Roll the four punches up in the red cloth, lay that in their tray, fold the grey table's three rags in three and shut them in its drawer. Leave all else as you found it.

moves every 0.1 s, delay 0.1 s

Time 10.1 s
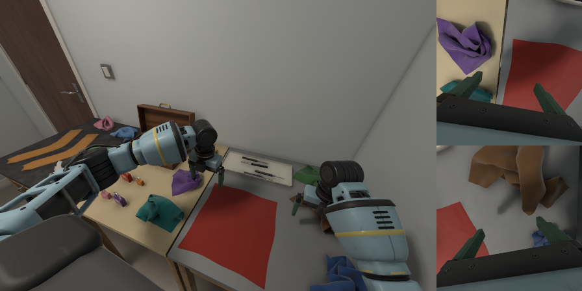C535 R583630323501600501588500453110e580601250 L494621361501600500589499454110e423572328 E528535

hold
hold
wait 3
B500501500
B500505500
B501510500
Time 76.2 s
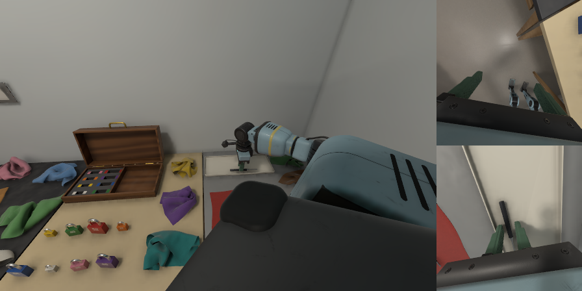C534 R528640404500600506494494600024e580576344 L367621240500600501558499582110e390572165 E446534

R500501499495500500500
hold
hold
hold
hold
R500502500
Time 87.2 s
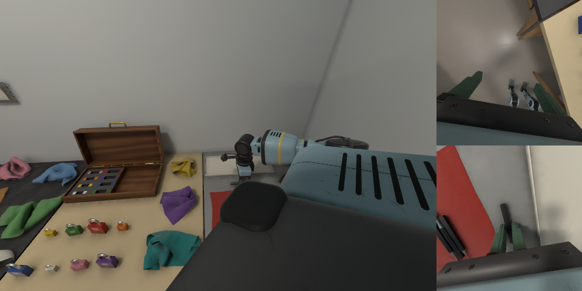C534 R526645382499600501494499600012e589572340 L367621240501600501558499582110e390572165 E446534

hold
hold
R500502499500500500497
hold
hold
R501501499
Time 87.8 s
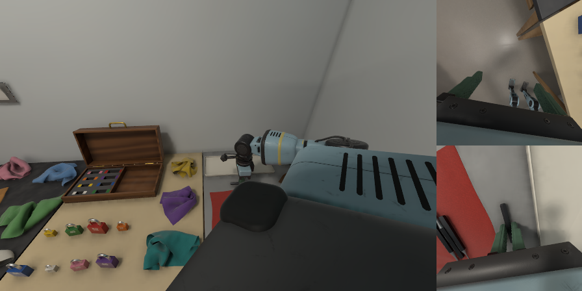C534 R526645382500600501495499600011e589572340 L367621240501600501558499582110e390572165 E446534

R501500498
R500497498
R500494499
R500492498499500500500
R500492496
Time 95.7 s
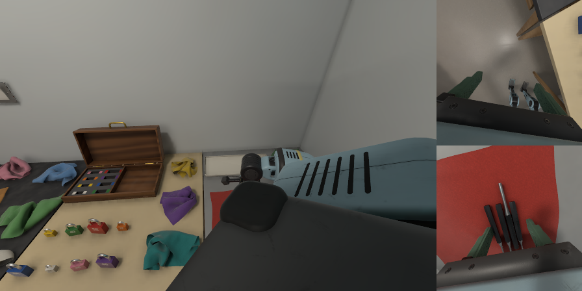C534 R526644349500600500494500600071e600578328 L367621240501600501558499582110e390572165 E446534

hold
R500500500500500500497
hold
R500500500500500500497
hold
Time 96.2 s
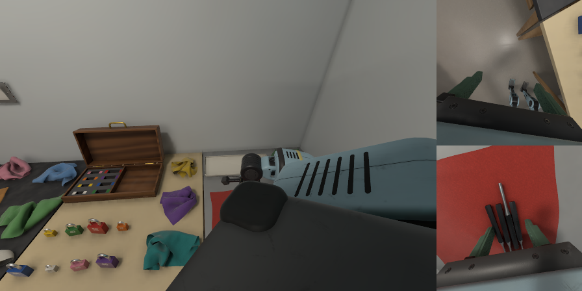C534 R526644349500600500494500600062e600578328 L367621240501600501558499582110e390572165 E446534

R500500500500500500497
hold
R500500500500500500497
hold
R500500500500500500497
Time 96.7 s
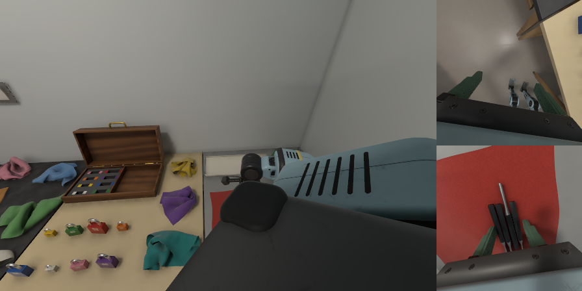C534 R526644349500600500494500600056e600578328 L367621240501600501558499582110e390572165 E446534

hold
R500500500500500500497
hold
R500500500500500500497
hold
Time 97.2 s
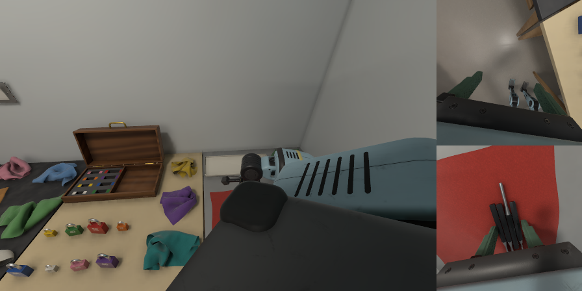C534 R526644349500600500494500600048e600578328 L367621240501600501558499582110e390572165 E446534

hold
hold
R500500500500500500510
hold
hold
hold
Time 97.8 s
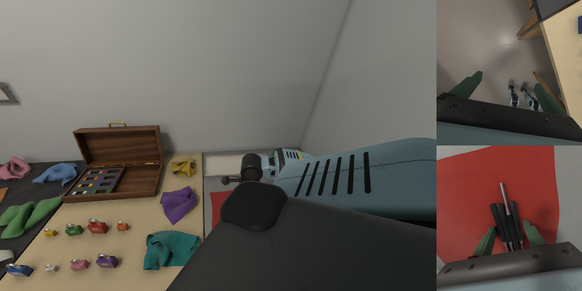C534 R526644349500600500494500600058e600578328 L367621240501600501558499582110e390572165 E446534

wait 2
R500499500
R500496500
R500491500
R501486500
R504483502
R508483503
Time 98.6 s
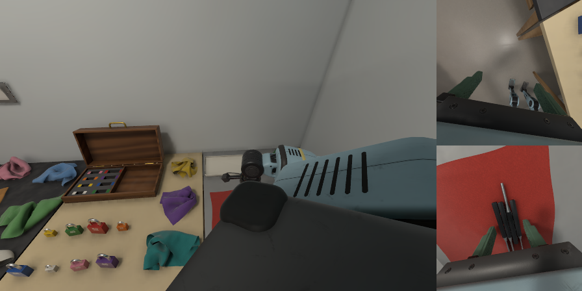C534 R527639349500600500494499600058e601578327 L367621240501600501558499582110e390572165 E446534

R516485505
R523488506
R527489508499500500500
R528490508
R527492508
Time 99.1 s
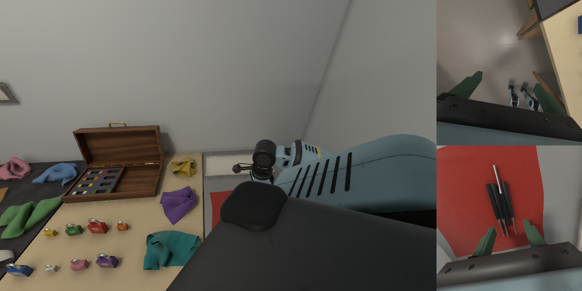C534 R537632352499600500494500600058e606580319 L367621240501600501558499582110e390572165 E446534

R523493507
R515495505
R508498502
R503500501
hold
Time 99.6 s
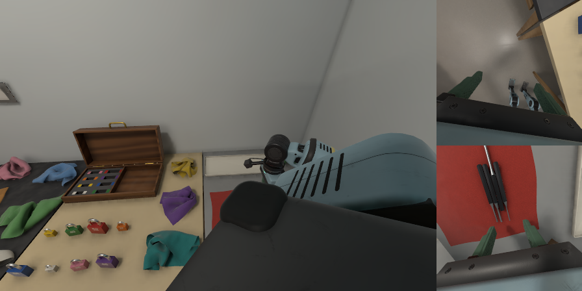C534 R546629354500600500494500600058e610581312 L367621240501600501558499582110e390572165 E446534

hold
R500500500
hold
R498500501 B500500498
R494500501500499500500 B500500495
R490500502500498500500 B500500491
R487500503500497500500 B500500487
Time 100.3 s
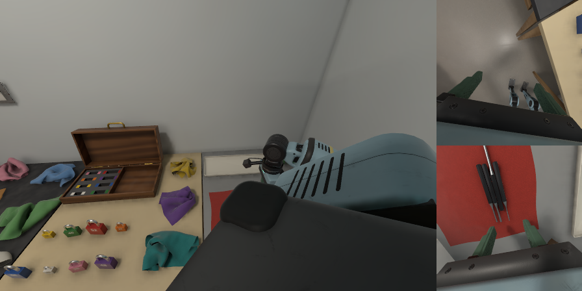C534 R545629355500600500493500600058e610581313 L367621240500600501558499582110e390572165 E446534

R485500503500497500500 B500500484
R483500503500496500500 B500500482
R481500503500496500500 B500500480
R479500503500496500500 B500500479
R479500503500496500500 B500500478
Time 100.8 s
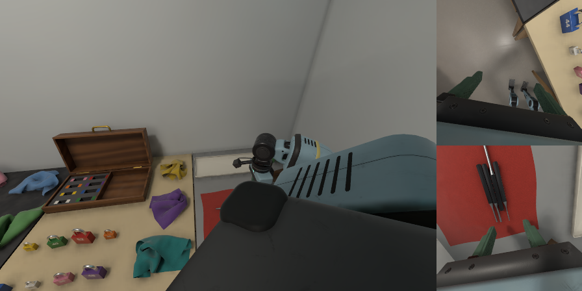C534 R536629357500600500486500599058e605578322 L367621240501600501558499582110e390572164 E446534

R479500503500496500500 B500500478
R480500502500496500500 B500500479
R482500502500496501500 B500500481
R484499501500497501500 B500500483
R487500501500497500500 B500500486
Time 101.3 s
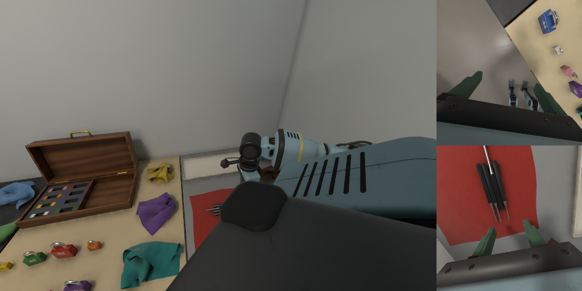C534 R525629358500600500479500598058e598571333 L367621240501600500558499582110e390572164 E446534

R490500501 B500500490
R493500500500499500500 B500500493
hold
R499500500
hold
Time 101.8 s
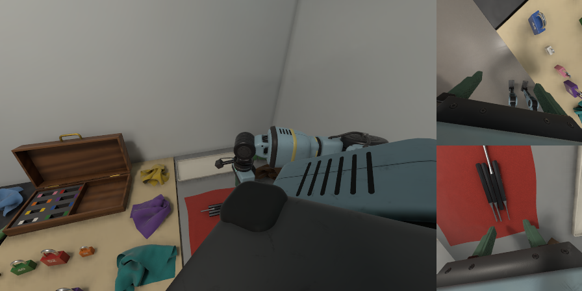C534 R521629358500600500476500597058e595567337 L367621240500600500558499582110e390572165 E446534

hold
hold
R500500500 E513500
E540500
E575500
E606500
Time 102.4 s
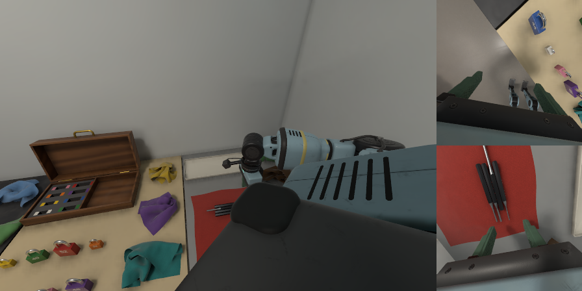C534 R532629356500600500485500599058e604566328 L368621251501600501564499577110e385572175 E451534

E625500
E628500
E614500
E584500
hold
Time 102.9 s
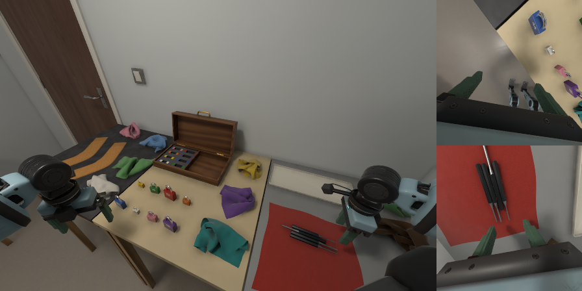C534 R601629312500600500545500589058e644566248 L407621323501600500597499524110e376572252 E486534

hold
hold
hold
hold
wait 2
R500500503500500500487
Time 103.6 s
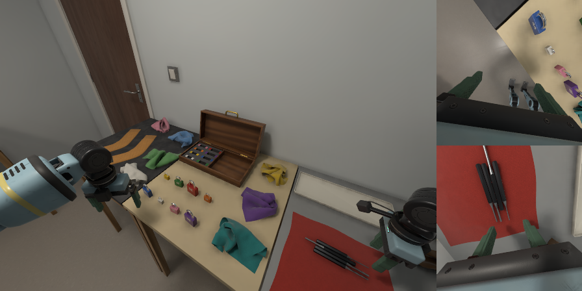C534 R610629300500600500555500583058e645566232 L418621333501600500599499513110e379572266 E493534

R500501507
R500503516
R500504525
R502504529
R503503528
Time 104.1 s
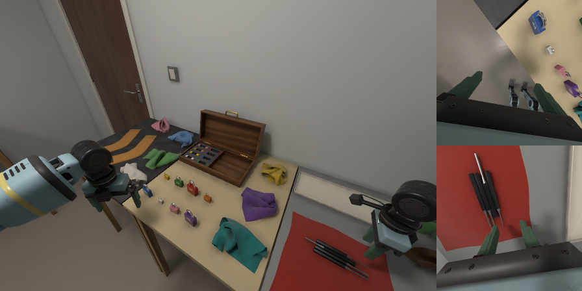C534 R610630308500600500555500583045e645556241 L418621333501600500599499513110e379572266 E493534

R501502520
R500501512
hold
R500500501501499500500
hold
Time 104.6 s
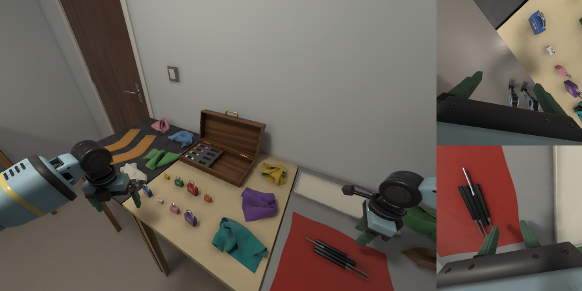C534 R611631316500600500555500584045e641539256 L418621333501600500599499513110e379572266 E493534

hold
hold
Re503508497
Re503515495
Re503515494 Le501501500
Re502514494
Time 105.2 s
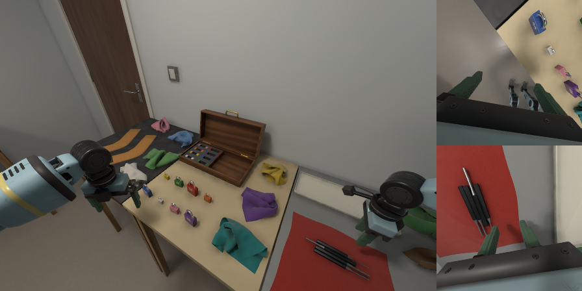C534 R611631315500600500554500584045e642541254 L418621333501600500599499513110e379572266 E493534

Re501512495
hold
Re500508496
hold
Re500506498
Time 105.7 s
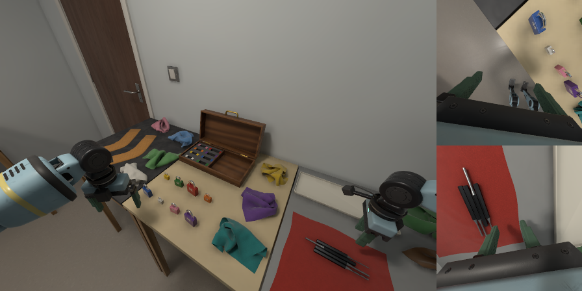C534 R610631316500600500554500584045e643547252 L418621333501600500599499513110e380573266 E493534

hold
Re500505498
Le500496500
Re500506498 Le500496499
hold
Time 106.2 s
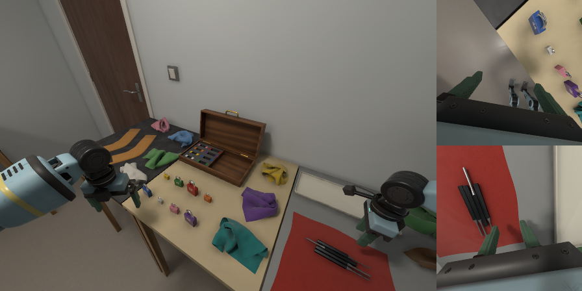C534 R611631315500600500554500584045e643549251 L418621333501600500599499513110e379572266 E493534

hold
hold
hold
hold
hold
R501500500
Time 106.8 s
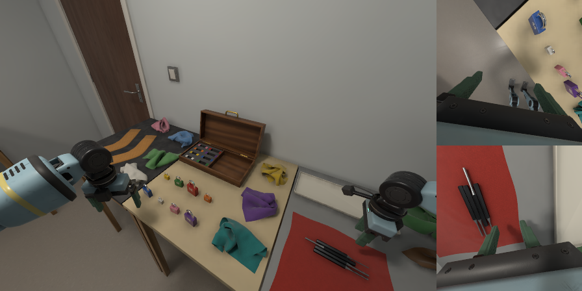C534 R611631316500600500554500584045e643551251 L418621333501600500599499513110e379572266 E493534

R503499500500501499500
R505498500
R508497500500501499500
R511496499501501498500
R513495499501502498500
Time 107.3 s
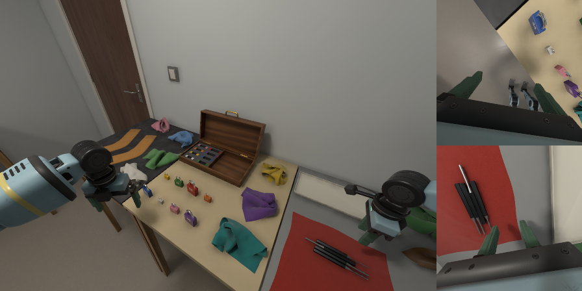C534 R613630316501600500556499583045e644551250 L418621333501600500599499513110e379572266 E493534

R514494498500503498500
R516494498500503497500
R517493497501503497500
R518493496501503497500
R518494495500503497500
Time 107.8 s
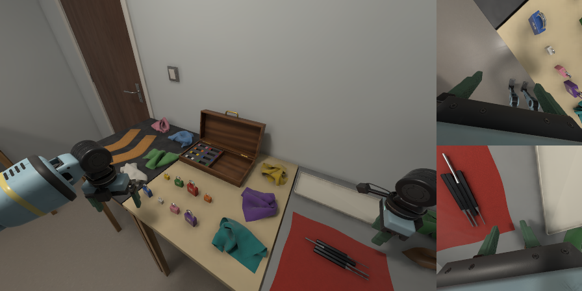C534 R622627314506600502560495580045e645551245 L418621333501600500599499513110e379572266 E493534

R518495495500504498500
R517496495501504498500e501507487
R516497494500504498500e501512487 Le500502501
R514499493500504499500e500514488
R513499494500504499500e499515490
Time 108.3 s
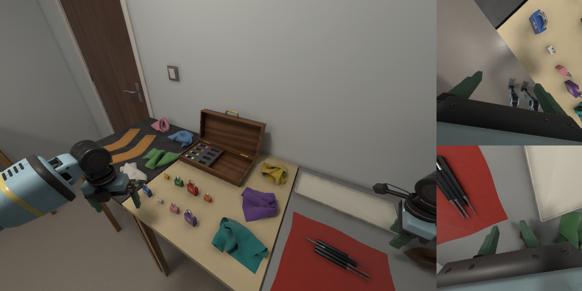C534 R631624311510599502565492576045e646554238 L418621333501600500599499513110e379572266 E493534

R510503493499503500500e499516491
R507503495499502501500e499516491
R504504496499502501500e498519494
R500505498500502501500e497520496
R496506500500501502500e496520498
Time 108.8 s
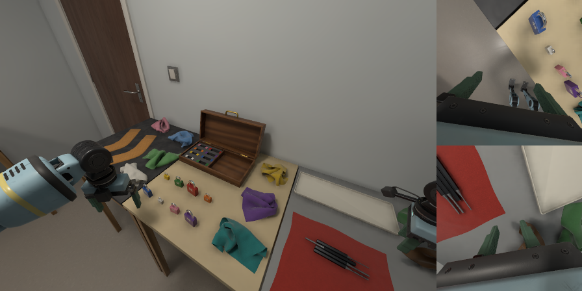C534 R635626308509600500569494572045e645563233 L418621333501600500599499513110e379572266 E493534

R493506502499501502500e495521502
R491507504499500502500e494522504
R488507506499499503500e493522506
R486506508500498503500e492521508
R484505509500498502500e492520510
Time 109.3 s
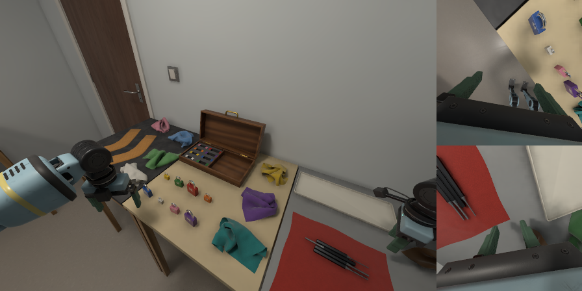C534 R630630311505600498569498572045e643575235 L418621333501600500599499513110e379572266 E493534

R483504511500497502500e491519513
R481503512500496502500e491517514
R481500513500496502500e491515515
R481500513500496502500e491513516
R481499513500496502500e491511516
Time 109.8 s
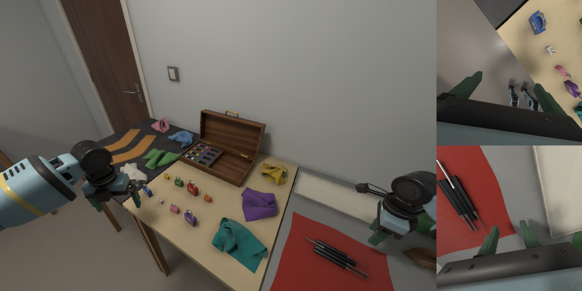C534 R621631316501600499565500576045e638584242 L418621333501600500599499513110e379572266 E493534

R482497513500496501500e490510516
R483497513501496501500
R484496512501496500500
R485496510500496500500
R488496509500496500500
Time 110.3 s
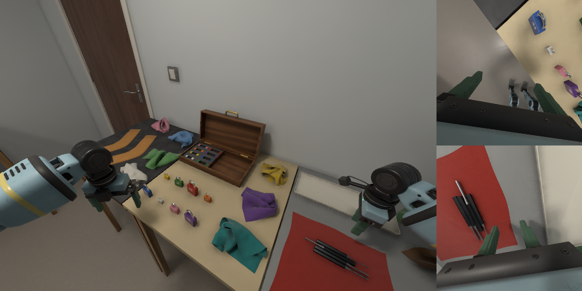C534 R611630323500600499559501581045e633589250 L418621333501600500599499513110e379572266 E493534

R490497508501497500500
R492497506501498500500
R494497504
R496498503500499500500
hold
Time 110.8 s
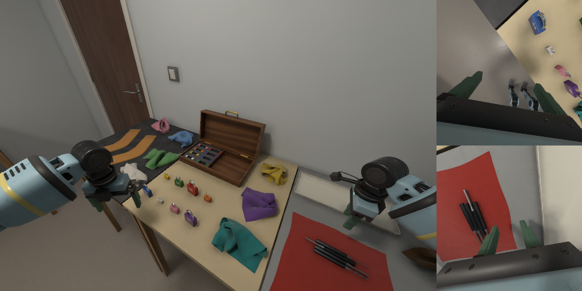C534 R607628327500600500555500583045e630590255 L418621333501600500599499513110e380572266 E493534

hold
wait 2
R499500501 B500500499
R497500502 B500500497
R496500503500499500500 B500500496
R496500504 B500500495
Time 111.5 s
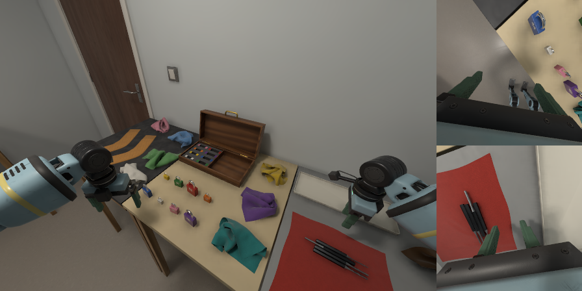C534 R606628327500600500555500584045e630591256 L418621333501600500599499513110e379572266 E493534

R495500505500499500500 B500500494
R493500506500498500500 B500500492
R492500506500498500500 B500500491
R492500507500498500500 B500500490
R491500508500498500500 B500500489
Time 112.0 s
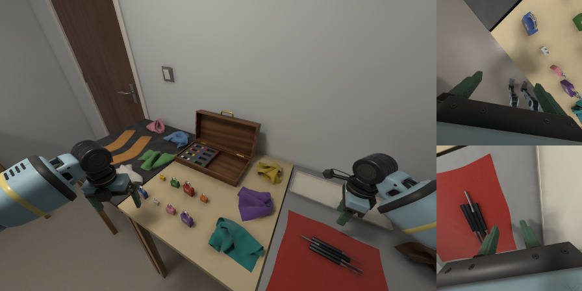C534 R603628330500600500552500585045e627592260 L418621333501600500599499513110e379572266 E493534

R489500509500497500500 B500500487
R488500509500497500500 B500500486
R487501510500497500500 B500500485
R486500510501497500500 B500500485
R485500511500497500500 B500500484
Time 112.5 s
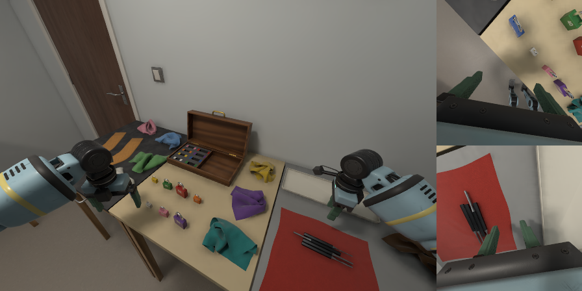C534 R597628335500600500548500588045e623593265 L418621333501600500599499513110e379572266 E493534

R485500511500496500500 B500500483
R483500512500496500500 B500500481
R482500512500496500500 B500500480
R481500512500496500500 B500500480
R480500512500496500500 B500500479
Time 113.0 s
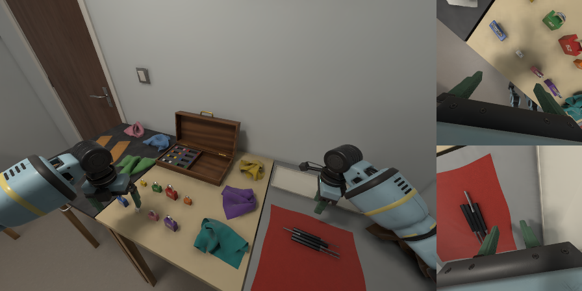C534 R588628341500600500542500591045e616595273 L418621333501600500599499513110e379572266 E493534

R479500512500496500500 B500500478
R479500512501496500500 B500500478
R478500512501495500500 B500500478
R478500513500495500500 B500500477
R477500513500495501500 B500500476
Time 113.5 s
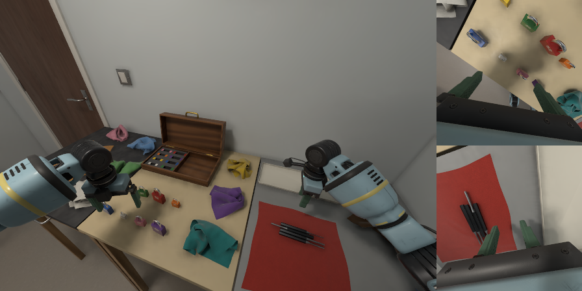C534 R577628347500600500534500594045e608595280 L418621333501600500599499513110e379572266 E493534

R476500512500495500500 B500500475
R475500511500495500500 B500500475
R475500511500495500500 B500500475
R475500511500495500500 B500500475
R474500510500495500500 B500500475
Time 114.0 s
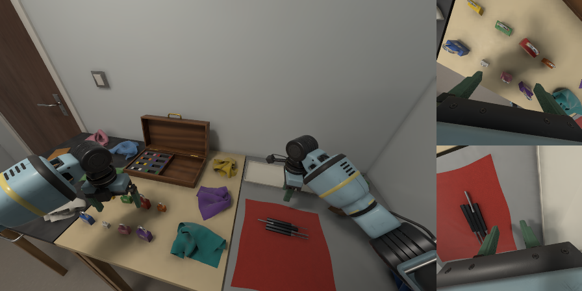C534 R564628354500600500525500597045e598594288 L418621333501600500599499513110e380572266 E493534

R474500510501495500500 B500500475
R474500509501495500500 B500500475
R474500509500495500500 B500500475
R474500508500495500500 B500500475
R474500507500495500500 B500500475
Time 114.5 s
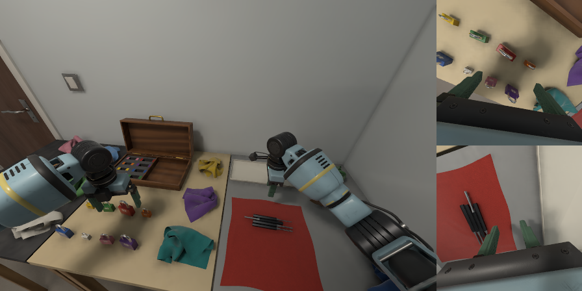C534 R550628359500600500516500599045e587593294 L418621333501600500599499513110e379572266 E493534

R474499507500495501500 B500500476
R474499507500496501500 B500500476
R474500506500496500500 B500500476
R475501505500495500500 B500500476
R476500505501495500500 B500500477
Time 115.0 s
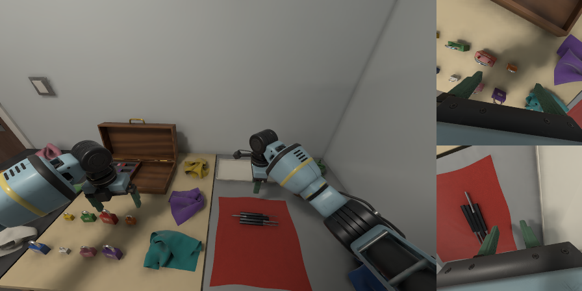C534 R536628363500600500508500600045e576590299 L418621333501600500599499513110e379572266 E493534

R476500505501496500500 B500500478
R476500504500496500500 B500500478
R477499503500496500500 B500500479
R478500503500496500500 B500500480
R479500503500496500500 B500500481
